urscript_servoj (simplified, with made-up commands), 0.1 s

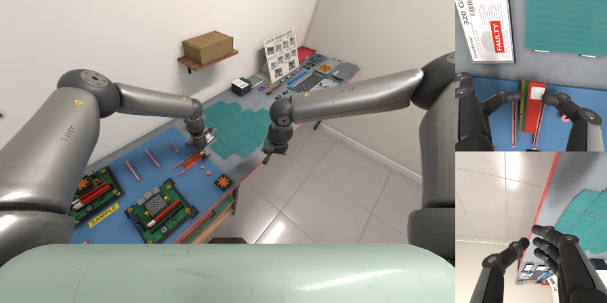R joints 104 31 -122 115 -72 -22 112, 539 -212 130, 36 -21 -91, 50 86 0, 5, tips 0 -12 145, 23 10 146, 0 11 147, -23 11 146. L joints 95 13 -132 75 -52 11 -160, 600 142 24, 3 3 -100, -70 -71 -4, 29, tips 0 26 129, 23 -97 134, 0 -21 131, -23 -98 133. Torso joints 775. Base. Head 0 54. Camera 129 0 691, 58 0 -81, 0 -100 0
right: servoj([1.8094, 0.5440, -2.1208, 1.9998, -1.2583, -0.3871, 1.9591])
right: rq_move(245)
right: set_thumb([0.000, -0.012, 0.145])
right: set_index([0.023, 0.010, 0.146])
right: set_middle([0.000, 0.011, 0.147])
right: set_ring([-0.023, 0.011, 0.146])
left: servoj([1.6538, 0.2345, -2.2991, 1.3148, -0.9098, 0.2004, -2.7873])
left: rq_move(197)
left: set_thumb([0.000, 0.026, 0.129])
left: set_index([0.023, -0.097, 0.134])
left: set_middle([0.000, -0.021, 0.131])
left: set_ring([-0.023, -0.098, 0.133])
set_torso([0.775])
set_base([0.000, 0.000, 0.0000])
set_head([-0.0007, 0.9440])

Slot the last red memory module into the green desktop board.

right: rq_move(244)
right: set_index([0.023, 0.011, 0.147])
left: servoj([1.6824, 0.2457, -2.2915, 1.3409, -0.9263, 0.2088, -2.7819])
left: rq_move(226)
left: set_thumb([0.000, 0.020, 0.127])
left: set_index([0.023, -0.097, 0.133])
left: set_middle([0.000, -0.011, 0.126])
left: set_ring([-0.023, -0.093, 0.137])
set_base([0.000, 0.000, -0.0004])
